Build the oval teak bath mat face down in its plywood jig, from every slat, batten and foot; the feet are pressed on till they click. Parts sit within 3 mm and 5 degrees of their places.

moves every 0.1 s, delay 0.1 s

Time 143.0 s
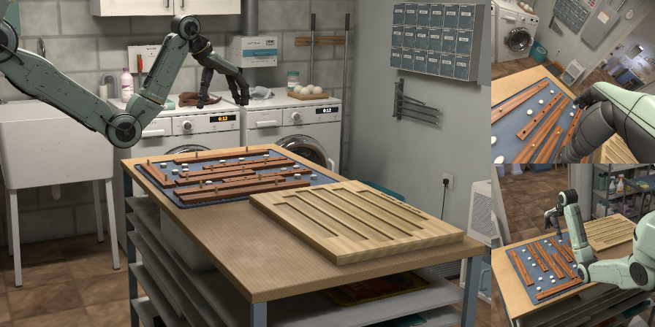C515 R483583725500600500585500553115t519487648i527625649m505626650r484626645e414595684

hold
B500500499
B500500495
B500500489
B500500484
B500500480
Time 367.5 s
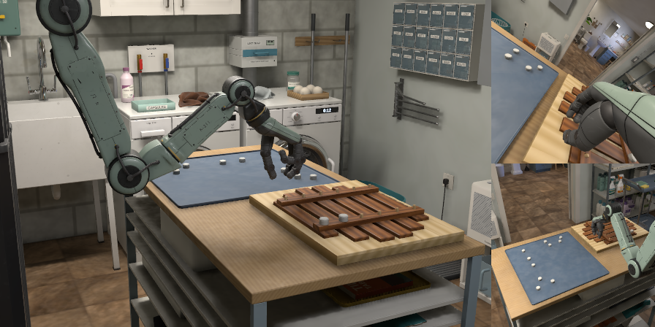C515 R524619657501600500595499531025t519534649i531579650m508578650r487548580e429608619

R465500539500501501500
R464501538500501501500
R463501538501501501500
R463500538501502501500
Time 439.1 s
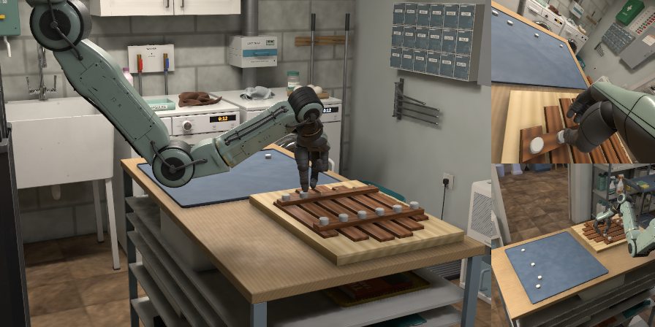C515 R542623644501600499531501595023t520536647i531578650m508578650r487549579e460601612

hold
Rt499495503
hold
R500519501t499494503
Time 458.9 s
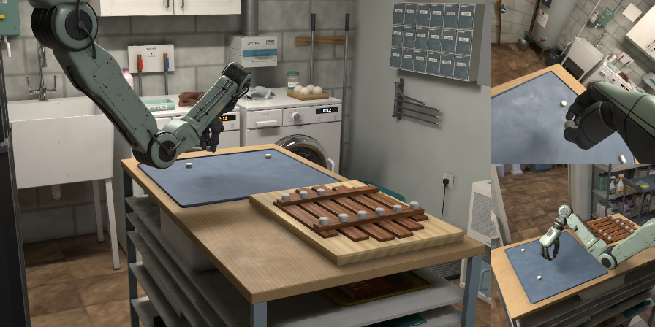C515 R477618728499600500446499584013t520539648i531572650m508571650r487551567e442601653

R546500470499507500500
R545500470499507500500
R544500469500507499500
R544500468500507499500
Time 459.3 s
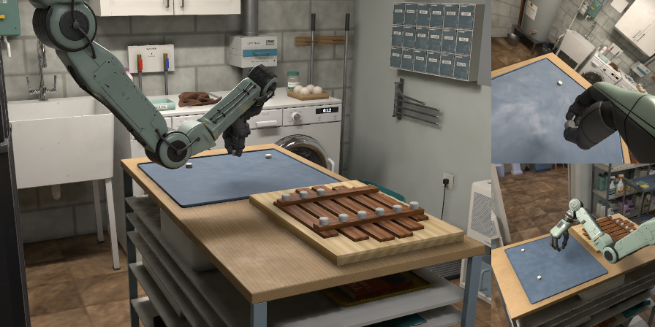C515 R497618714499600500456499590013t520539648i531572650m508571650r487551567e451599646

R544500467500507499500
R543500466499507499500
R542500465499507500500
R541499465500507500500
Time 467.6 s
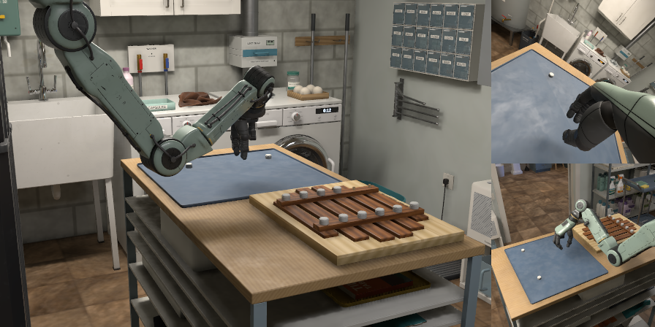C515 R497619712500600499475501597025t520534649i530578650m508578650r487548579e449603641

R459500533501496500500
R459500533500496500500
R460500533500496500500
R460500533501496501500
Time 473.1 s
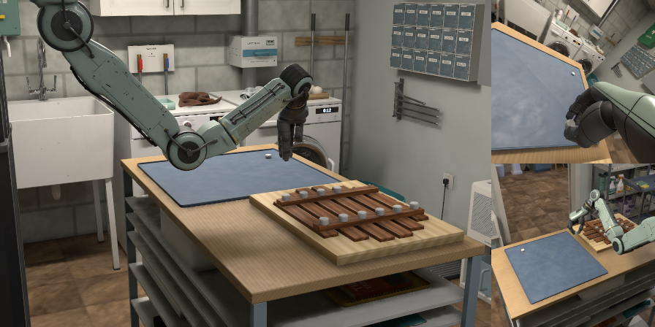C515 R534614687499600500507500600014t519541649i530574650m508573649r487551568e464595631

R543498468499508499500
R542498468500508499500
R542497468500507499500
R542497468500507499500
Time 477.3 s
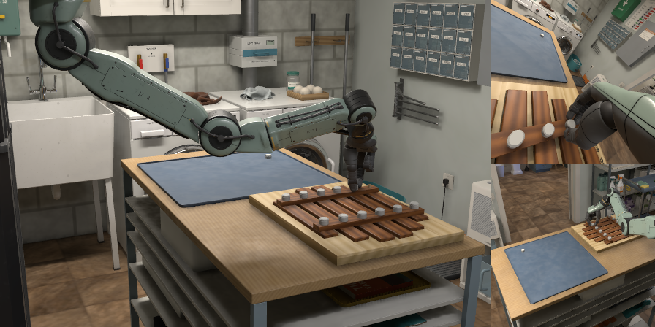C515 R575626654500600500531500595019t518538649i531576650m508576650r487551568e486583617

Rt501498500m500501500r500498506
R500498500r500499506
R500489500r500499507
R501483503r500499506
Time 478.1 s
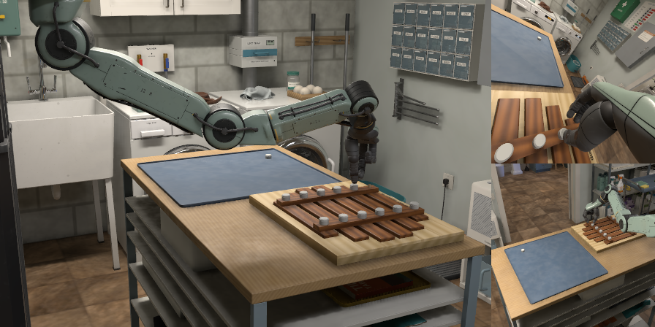C515 R577621659500600500531500595025t519535649i531578650m508579650r487549579e489578620

R500512500
R499516499
R499522500
R500527501t500498501
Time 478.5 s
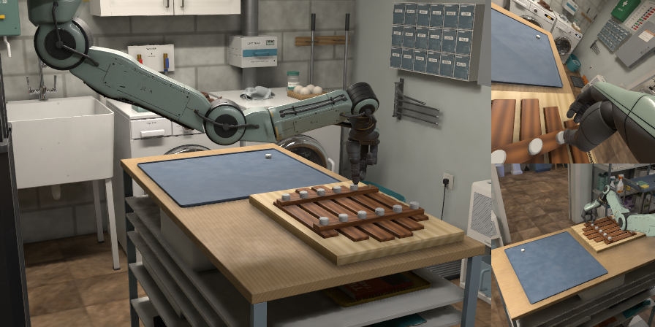C515 R578623660501600500531500595023t519536648i531578650m508579650r487549580e489577620

R500526501t500497501
Rt500496502
hold
Rt500495502
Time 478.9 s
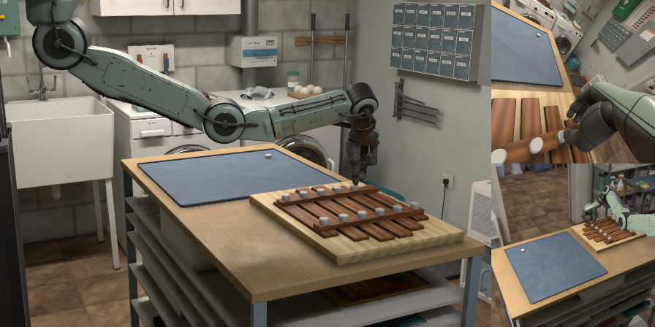C515 R578623660501600499531501595023t520536647i531578650m508579650r487549580e490576621

R499524501t499495502
R499515500
R498505503t500494503
R494494511
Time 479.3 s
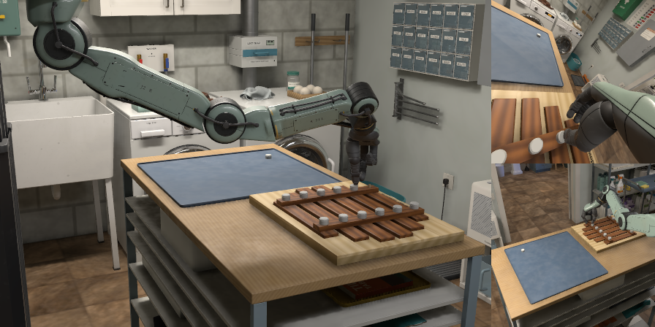C515 R578623661500600498531502595023t519536648i531578650m508579650r487549580e490576621

R488486522502501500500
R482486534501504500500t501501499
R477493544501506500500t500503498
R476500547501506500500t500503498
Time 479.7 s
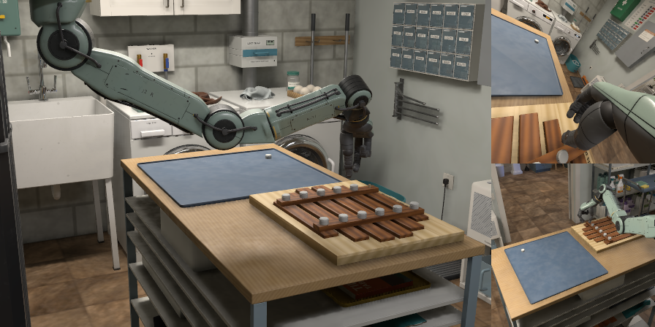C515 R573619670500600500533501594029t519531650i531578650m508579650r487549580e486581625

R477501547500506500500t500502499
R477500546500506500500
R477500547500506500500
R477500547500507500500
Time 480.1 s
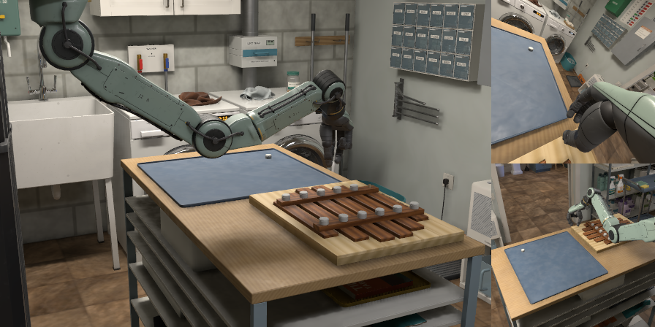C515 R563619691500600500542500591026t520534648i531578650m508579650r487549580e478589636

R477500547500507500500
R476501546500506500500
R476500546501506500500
R477500546501506500500
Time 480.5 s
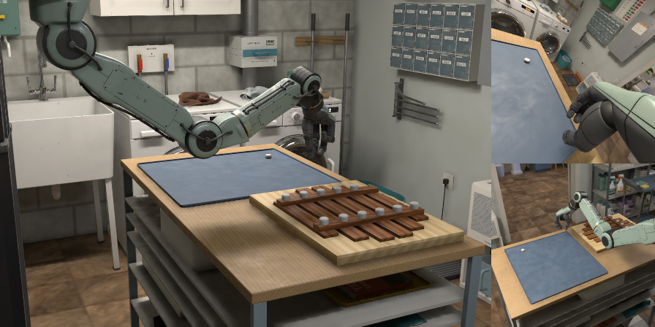C515 R553619712500600499552501586026t520534648i531578650m508579650r487549580e471592647

R477499547500506499500
R477499547500507499500
R477500547500507500500
R476501546500506500500
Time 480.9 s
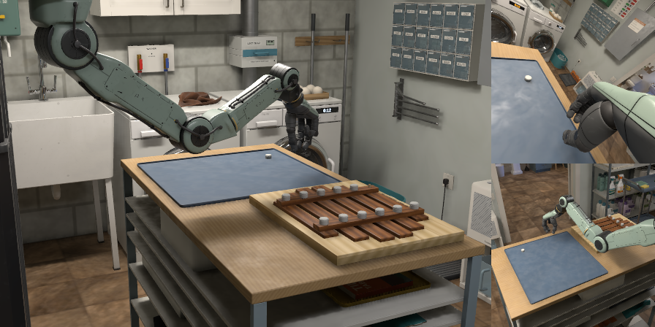C515 R543618734500600500560500580026t520534648i531578650m508579650r487549580e464592658

R477500546501506500500
R477500546501506500500
R476501546500506499500
R476503546500506499500
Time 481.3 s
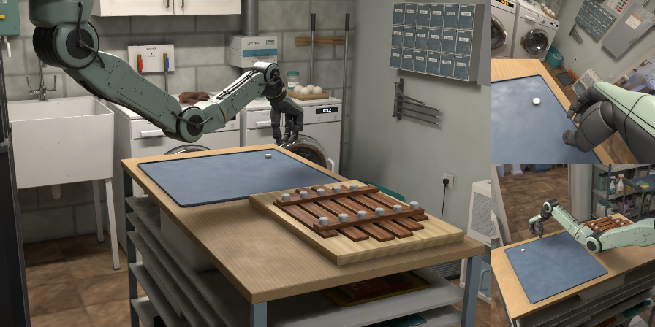C515 R532619755499600500568501574026t520534648i531578650m508579650r487549580e459587670

R478508544501506500500
R483518535501504500500
R488524524500502499500
R494522512
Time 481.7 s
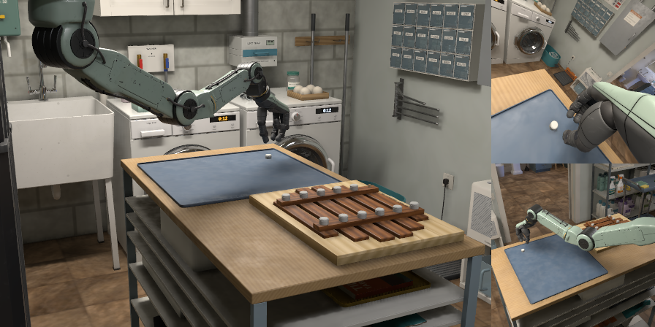C515 R523623774499600500574501568026t520534648i531578650m508579650r487549580e454578682

R499515503
R501508499
R501502498501500500500
R501500499
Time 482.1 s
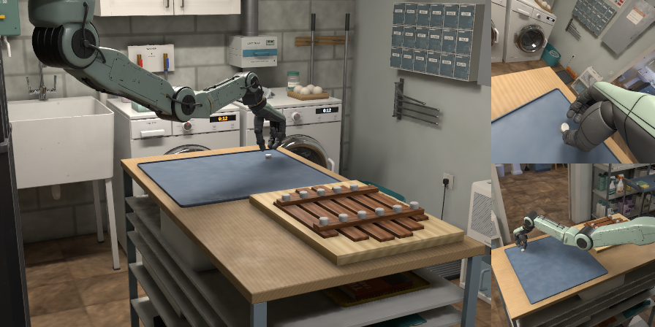C515 R521630777500600499574500567026t520534648i531578650m508579650r487549580e452577683

hold
R500501500
R501506500
R502511501
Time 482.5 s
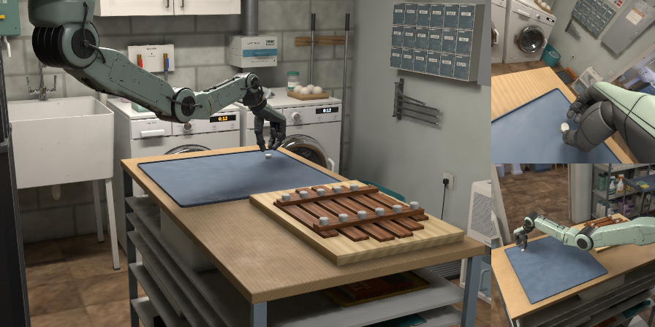C515 R522631777500600500574500567026t520534648i531578650m508579650r487549580e452577683

R501511501
R500510500
R500510500
R500509500
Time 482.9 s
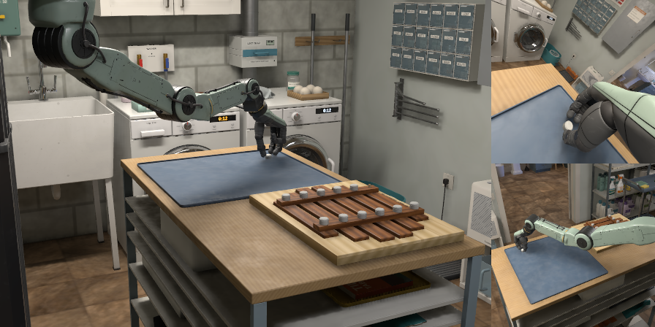C515 R522636777500600500574500567026t520534648i531578650m508579650r487549580e453576683

R500505500
hold
hold
Rt500501500i500499500m500498500
Rt500504500i500496500m500495500
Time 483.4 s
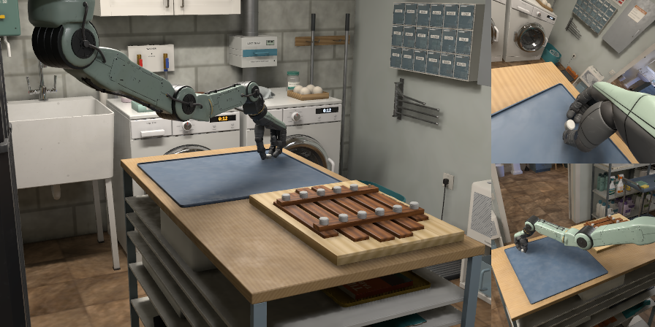C515 R522637777500600500574500567025t520534648i531578650m508579650r487549580e453576684

R500500500m500495500
Rt500504500i500495500m500495500
Rt500504500i500495500m500495500
Ri500495500m500495500
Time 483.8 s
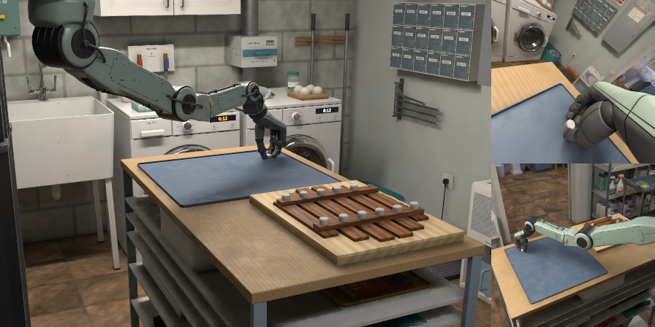C515 R522637777500600500574500567017t520537649i531574650m508573650r487549580e453576684

Rt499500500i500499500m500499500
Rt500504498i500499499m500498498r500500499
Rt501509498i499497499m500497498r500500496
Rt501511497i499496499m500496498
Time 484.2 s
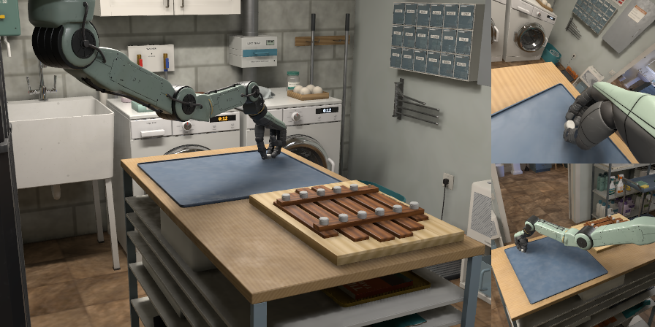C515 R522637777500600500574500567015t520538648i531572650m508571650r487549579e453576683

R500498499i499496499r500500496
R500489499i499495498m500495498r500500497
R502478498r500500497
R506467490r500500497
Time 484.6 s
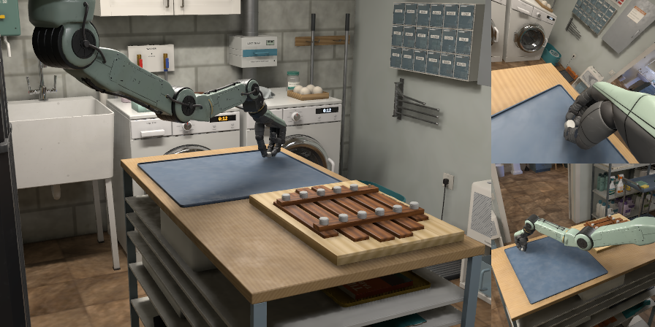C515 R522634777500600500574500567014t520539648i531572650m508571650r487549574e453577683

R512462480r500501497
R518470468
R523481458r500501497
R527492453
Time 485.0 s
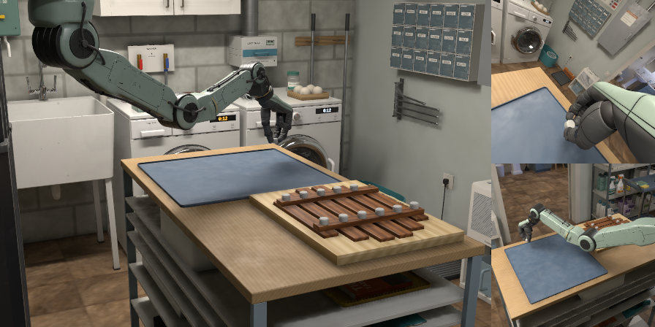C515 R528620766501600501574499567014t520539648i530572650m508571650r487550571e455581679

R528497453
R527500452r500501498
R526500453
R527500453
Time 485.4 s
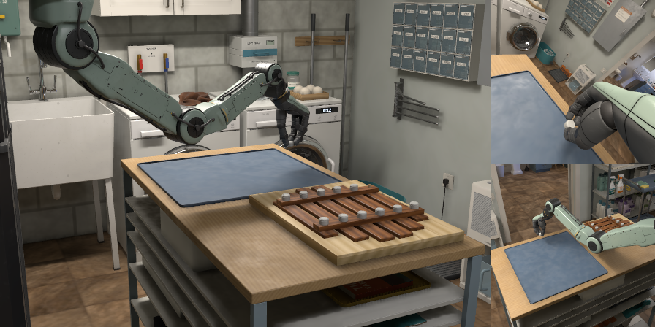C515 R540618745500600501574499567014t520539648i530572650m508571650r487550568e460588667

R527501453
R527500453
R527500453
R527500453
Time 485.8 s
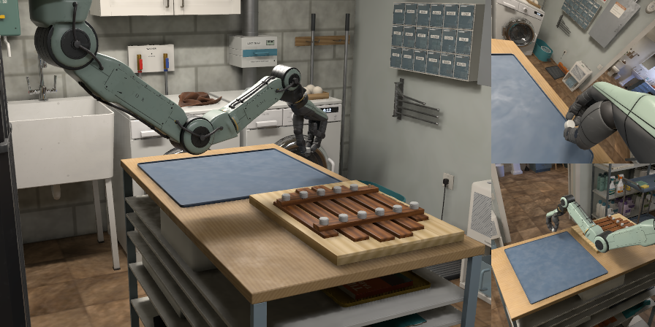C515 R552619724500600500574500567014t520539648i530572650m508571650r487551567e466592656

R527500453
R527500453
R527500453
R526500453
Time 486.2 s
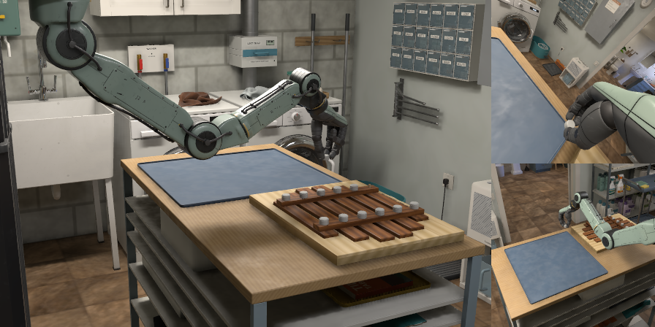C515 R564619702500600500574500567014t520539648i530572650m508571650r487551567e472593645

R526500454
R527500453
R527500453
R526500454
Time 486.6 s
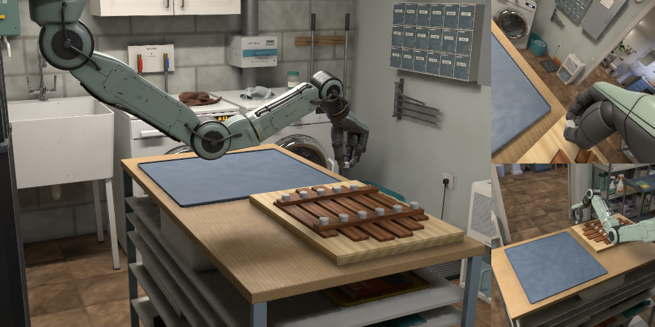C515 R576619681500600500574500567014t520539648i530572650m508571650r487551567e478590635

R525501455
R522503461
R517506470
R509507484
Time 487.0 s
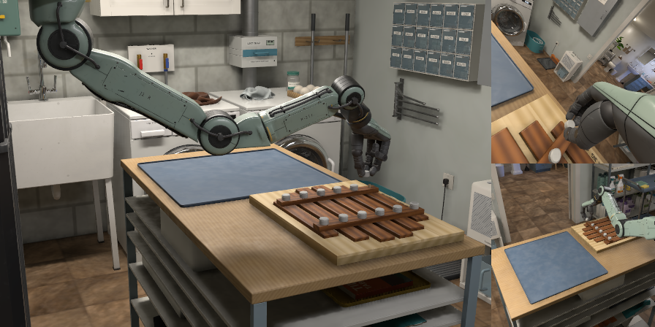C515 R586620662499600500574500567014t520539648i530572650m508571650r487551567e484584625

R502507496
R500505501
hold
hold
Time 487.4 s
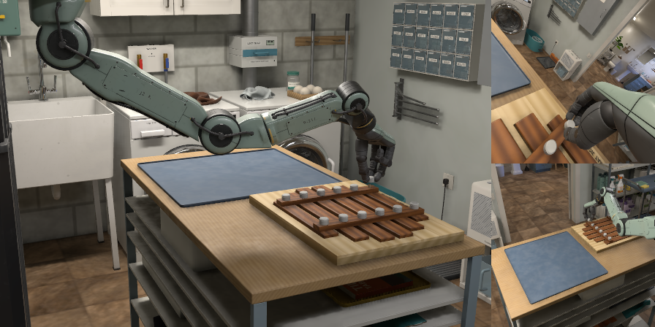C515 R587622660500600500574500567014t520539648i530572650m508571650r487551567e485583623

hold
R499502501
R499504501
R500505500
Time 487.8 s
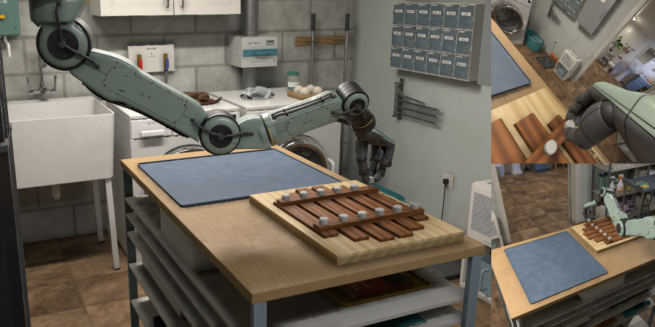C515 R587623660500600500574500567014t520539648i530572650m508571650r487551567e485584623

R500505500
R500506500
R500506500
hold
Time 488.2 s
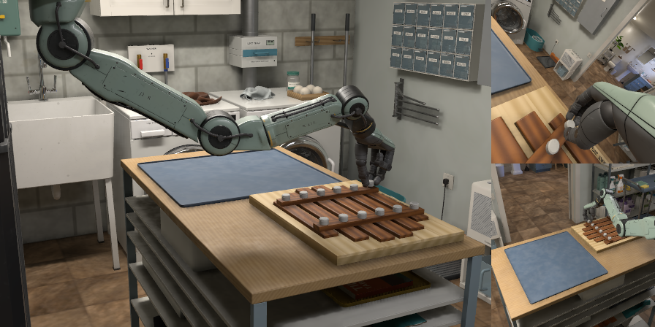C515 R587626660500600500574500567014t520539648i530572650m508571650r487551567e485584623

hold
R500500500
hold
Rt501507498i500496499m499496498r500501500
Rt500502500i500499500m500499500r500501500
Rt500499500i500501500m500501500r500499500
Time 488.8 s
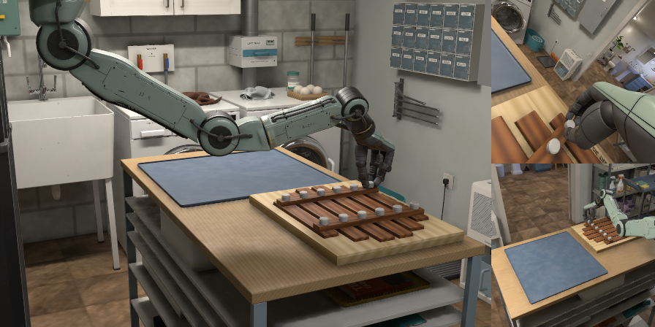C515 R587626660500600500574500567014t520539648i531572650m508571650r487551567e485584623

Rr500499500
Ri500501500m500501500
Rt500499500i500501500m500501500
Rt500497500i500503500m500503500
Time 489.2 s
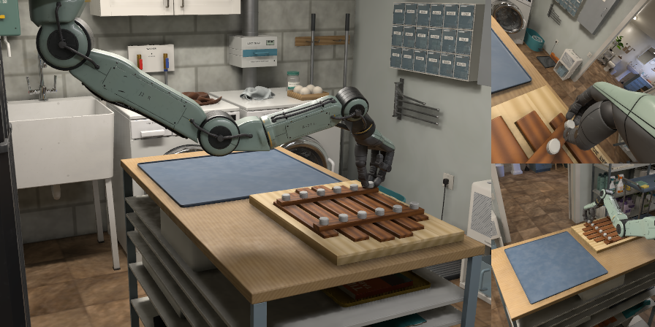C515 R587626660500600500574500567017t520537648i531573650m508573650r487551567e485584623

Rt500496500i500504500m500504500
Rt500498500m500504500r500500502
Rm500503500r500499506
R500498500i500501500r500497508
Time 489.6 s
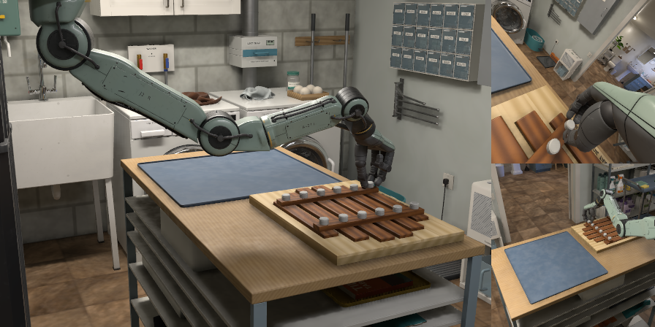C515 R587626660500600500574500567024t520534648i531577650m508576650r487551568e485584623

R500490500r500498508
R502483501r500499506
R510488507
R516497513r500500502
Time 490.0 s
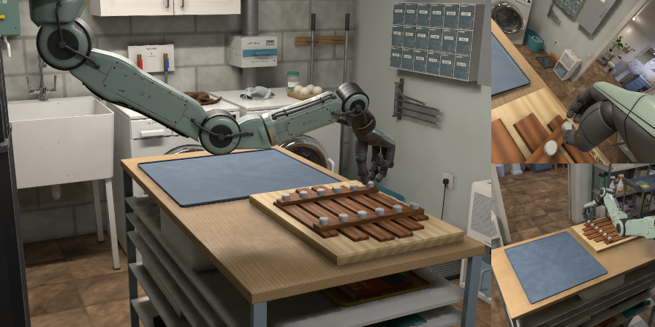C515 R588622660500600500574500567025t520534648i531578650m508578650r487548577e486583623

R512503510
R505508504
R500511500
R499515499
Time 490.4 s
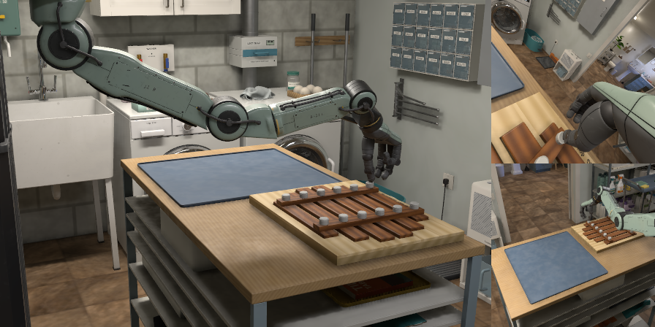C515 R593623664500600500574500567025t520534649i531578650m508578650r487548579e490575625

R500521500
R500526500
R500526500
Rt499499501
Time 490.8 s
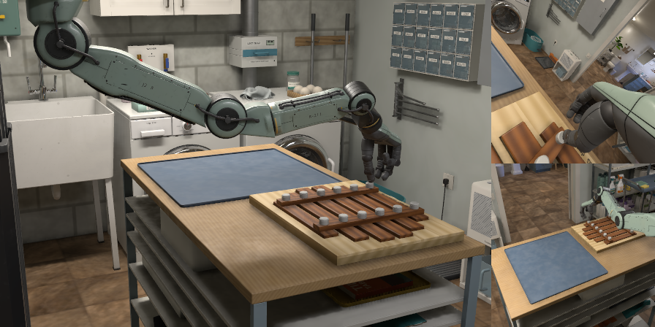C515 R592623664500600500574500567025t520534648i531578650m508578650r487548579e490574625

R500526501
hold
R500524501t498495502i500503500m500503500
R500515500t498491502i500507500m500507500
